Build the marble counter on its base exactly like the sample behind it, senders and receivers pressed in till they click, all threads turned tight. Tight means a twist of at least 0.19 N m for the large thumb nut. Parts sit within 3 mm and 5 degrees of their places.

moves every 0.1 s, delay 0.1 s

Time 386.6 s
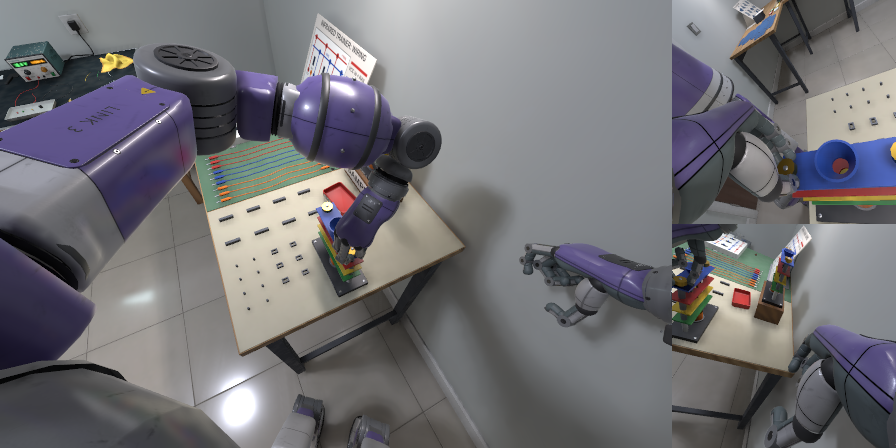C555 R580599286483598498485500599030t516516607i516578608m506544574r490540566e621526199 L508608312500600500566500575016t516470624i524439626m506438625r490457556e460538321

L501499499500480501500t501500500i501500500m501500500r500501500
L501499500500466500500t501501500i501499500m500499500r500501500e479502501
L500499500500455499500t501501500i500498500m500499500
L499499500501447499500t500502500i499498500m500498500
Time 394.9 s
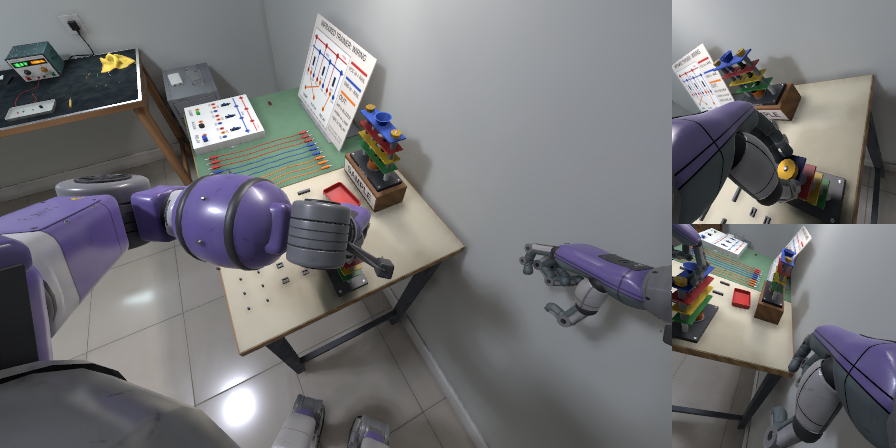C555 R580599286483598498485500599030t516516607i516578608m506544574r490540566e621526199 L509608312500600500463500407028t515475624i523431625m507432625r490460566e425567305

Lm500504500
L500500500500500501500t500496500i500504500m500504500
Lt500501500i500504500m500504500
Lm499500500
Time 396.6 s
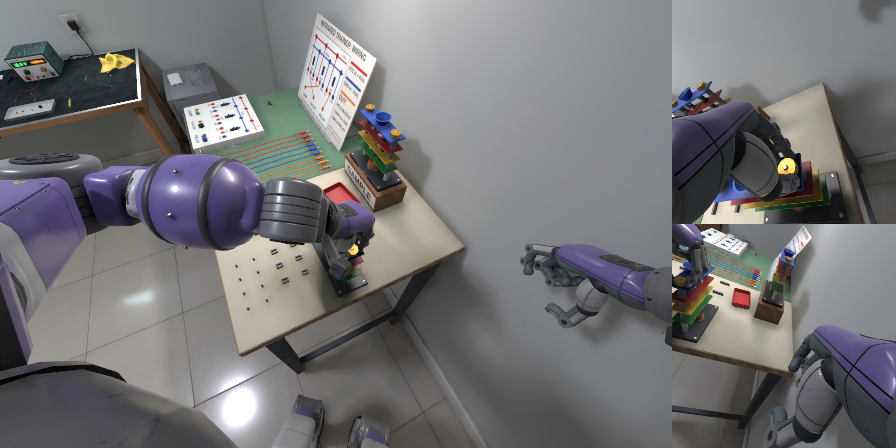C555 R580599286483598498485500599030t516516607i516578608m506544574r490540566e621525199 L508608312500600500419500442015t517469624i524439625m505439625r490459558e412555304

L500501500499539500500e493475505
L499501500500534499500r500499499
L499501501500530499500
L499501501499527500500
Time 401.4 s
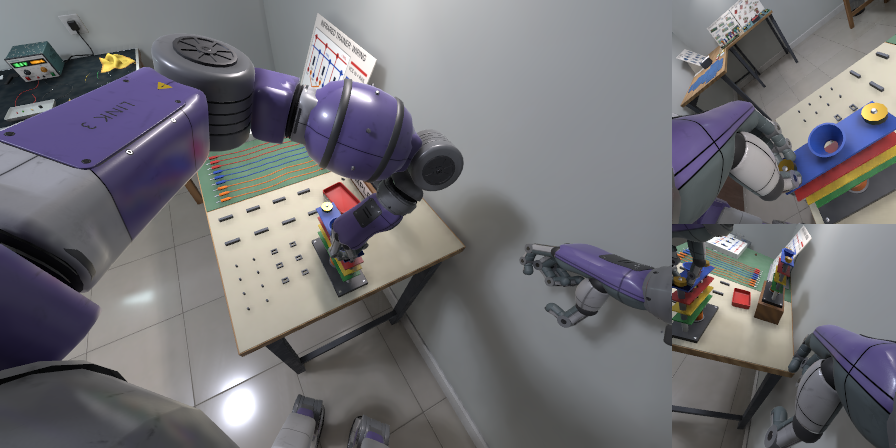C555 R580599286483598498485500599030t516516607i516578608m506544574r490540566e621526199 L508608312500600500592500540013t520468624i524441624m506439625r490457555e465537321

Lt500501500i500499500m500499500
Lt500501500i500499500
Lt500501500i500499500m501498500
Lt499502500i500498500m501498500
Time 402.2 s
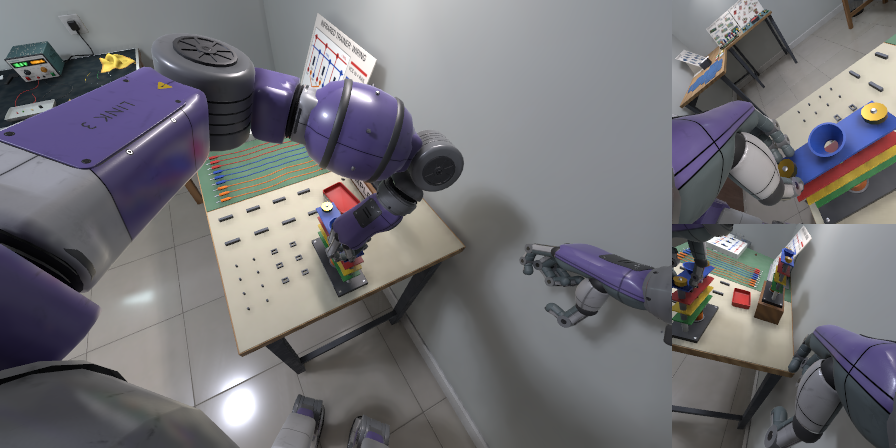C555 R580599286483598498485500599030t516516607i516578608m506544574r490540566e621526199 L508608312500600500592500539030t518476624i525432625m506430625r490458559e465536321

L499488500500498500500m500501500r500501505e499485502
L496478501500494500500r500501505e495475503
L488479504500481500500r500501503e483479503
L480487506501469501500e470491503
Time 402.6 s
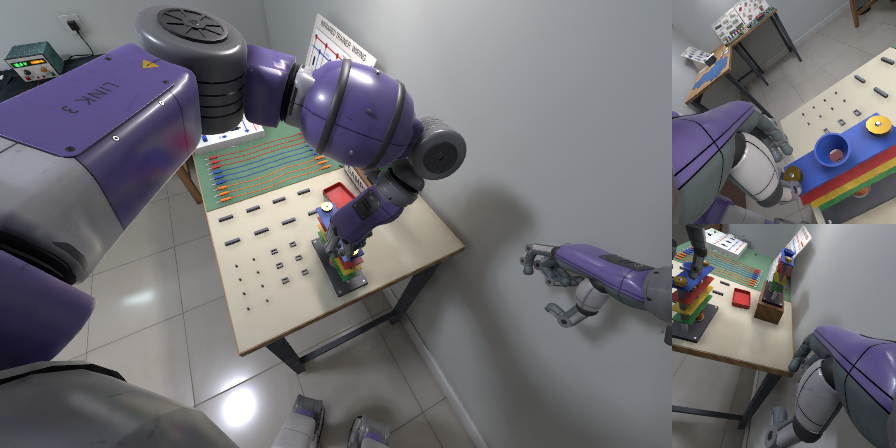C555 R580599286483598498485500599030t516516607i516578608m506544574r490540566e621525199 L507602313500600501589500545032t515477624i524430625m506430625r490459565e464531321

L476494508501462501500e463499502
L475498508501461502500e460501500
L475499509500461502500e459501497
L475500508500461502500e458502495
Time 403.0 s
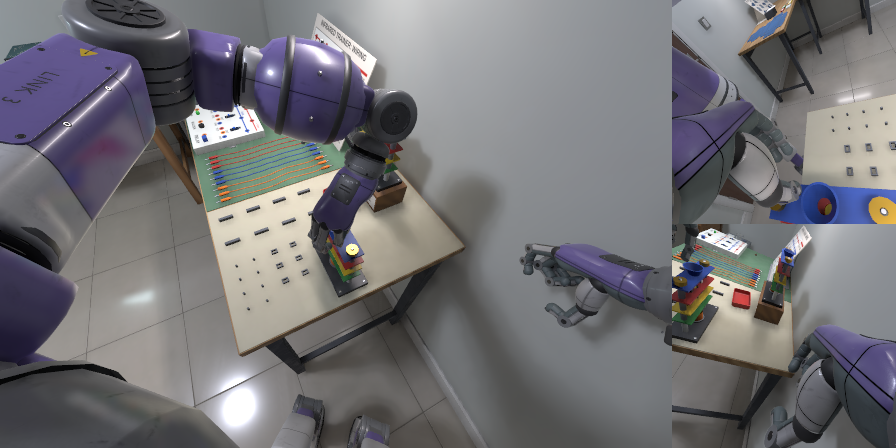C555 R580599286483598498485500599030t516516607i516578608m506544574r490540566e621526199 L496600317497600502548500588032t515477624i524430625m506430625r490460566e446529322

L476500508500461502500e456505492
L476500508500462502500
L476500509500462502500
L475500508500461501500
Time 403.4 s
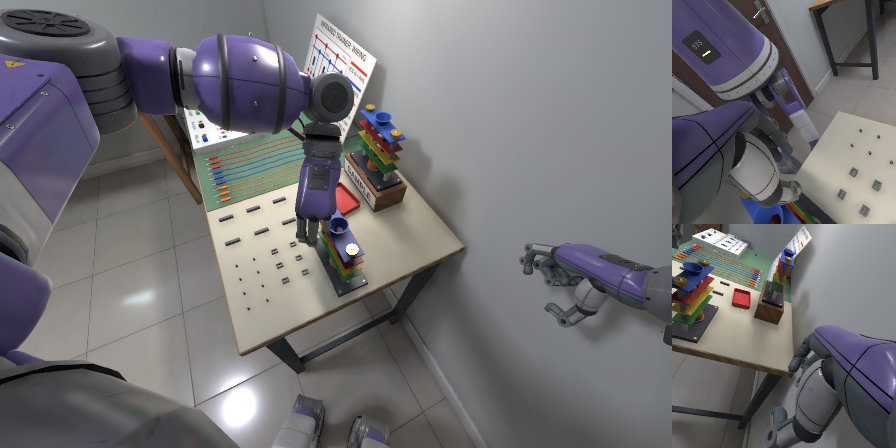C555 R580599286483598498485500599030t516516607i516578608m506544574r490540566e621526199 L487600320494600500501500600032t515477624i524430625m506430625r490460566e433531320

L475500508500461501500e457499481
L475500509499461502500e459497479
L476500509499462502500e462497478
L475500509498461501500e461499474
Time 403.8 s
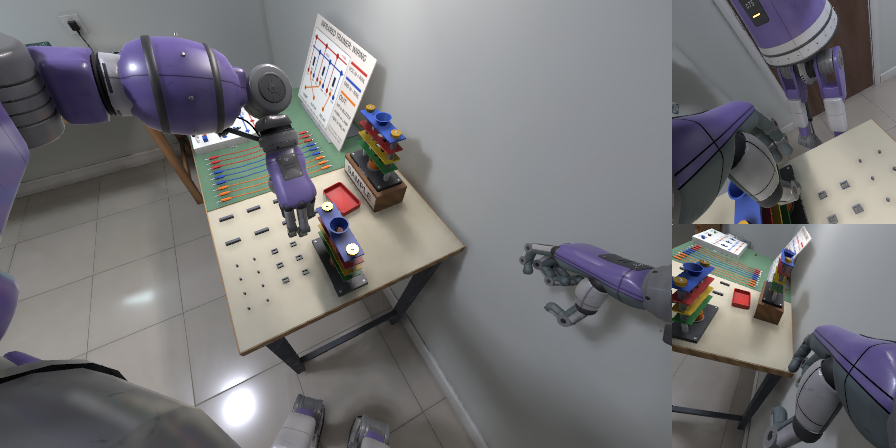C555 R580599286483598498485500599030t516516607i516578608m506544574r490540566e621526199 L476600324492600494442500581032t515477624i524430625m506430625r490460566e411530310

L475499509499461501500e462498471
L475500508499461501500e464498469
L475501508498462501500e468498469
L474500509498461500500
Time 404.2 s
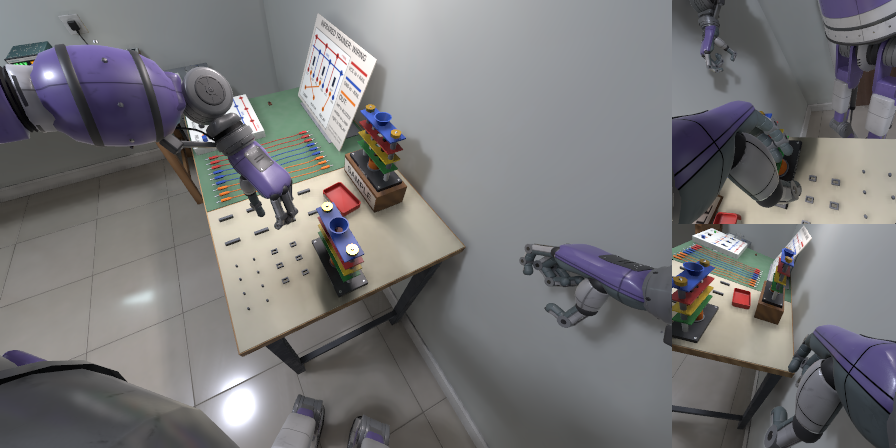C555 R580599286483598498485500599030t516516607i516578608m506544574r490540566e621525199 L466600327496599489407500537032t515477624i524430625m506430625r490460566e396529298

L475499509499462500500
L475500507498462500500
L475499508498462500500
L475500508498462500500
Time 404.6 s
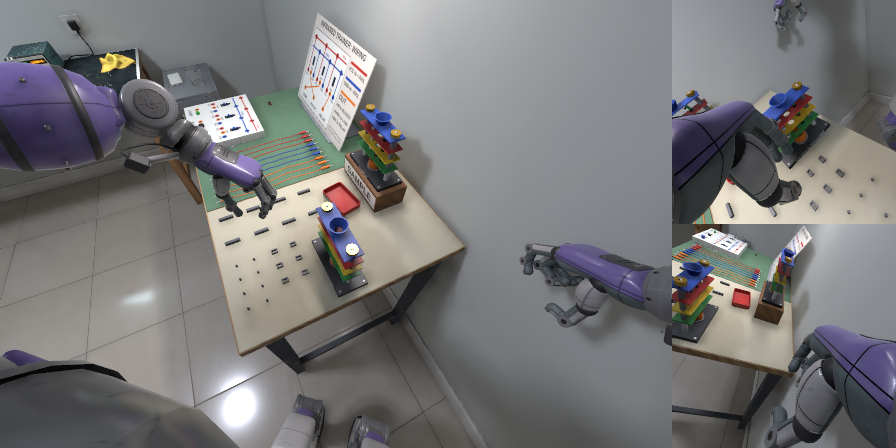C555 R580599286483598498485500599030t516516607i516578608m506544574r490540566e621526199 L456599331503599485401500483032t515477624i524430625m506430625r490460566e385529284

L475500508498461500500
L476500507499462499500
L478499506499466499500
L482500505499473499500
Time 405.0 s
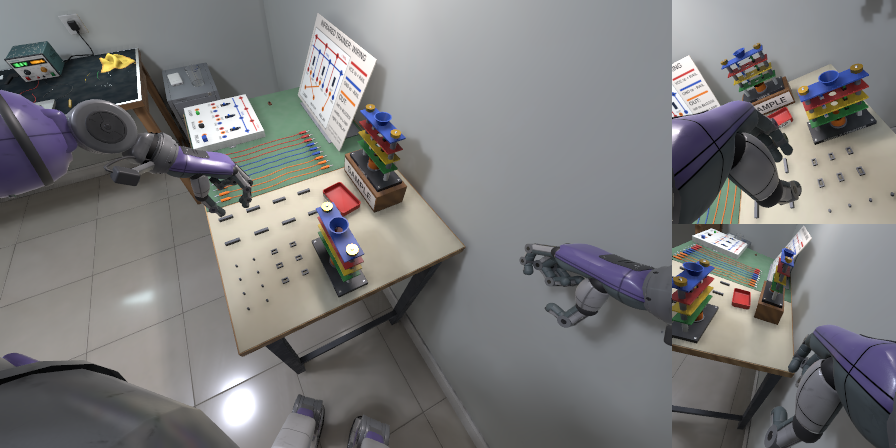C555 R580599286483598498485500599030t516516607i516578608m506544574r490540566e621526199 L446599334511599487424500435032t515477624i524430625m506430625r490460566e379529270

L490500504500484500500
L496500501500494500500
L500500500
hold
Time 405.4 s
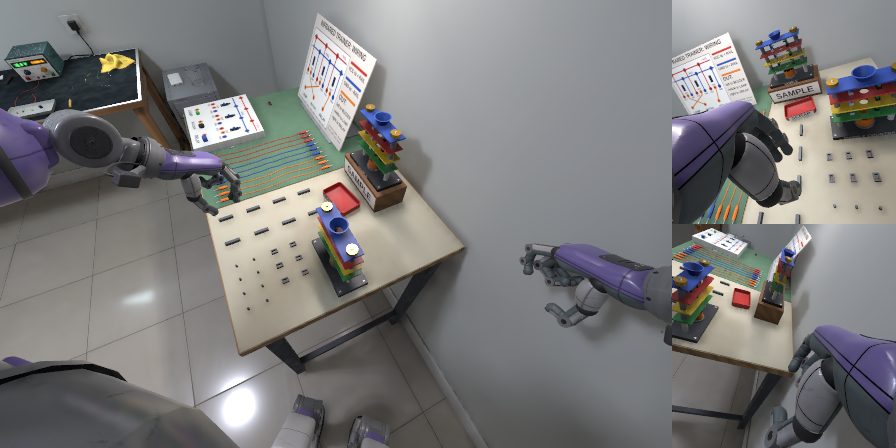C555 R580599286483598498485500599030t516516607i516578608m506544574r490540566e621526199 L444599335513598488434500425032t515477624i524430625m506430625r490460566e378529267

hold
hold
hold
hold
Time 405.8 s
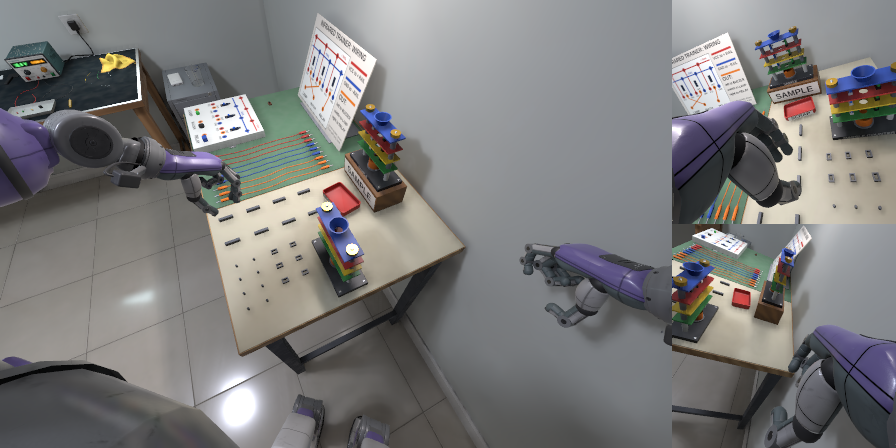C555 R580599286483598498485500599030t516516607i516578608m506544574r490540566e621526199 L444599335513598488433500425032t515477624i524430625m506430625r490460566e378529267

hold
hold
hold
hold
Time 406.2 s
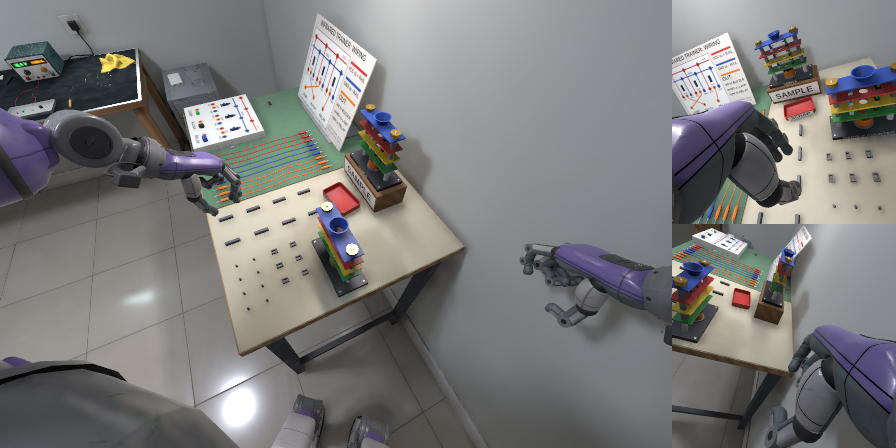C555 R580599286483598498485500599030t516516607i516578608m506544574r490540566e621526199 L444599335513598488433500425032t515477624i524430625m506430625r490460566e378529267

done
